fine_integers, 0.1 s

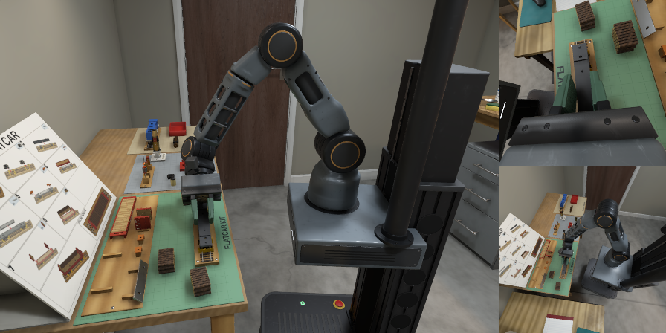R 405 187 50, -19 80 -56, 97 23 0, 25. Base. Camera 274 815 477, 3 -91 -42, -100 -4 1
40497,18699,4976,-14141,-17805,-7460,2475,0,0,0

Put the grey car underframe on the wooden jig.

40495,18706,4484,-14139,-17807,-7469,3975,9,0,2
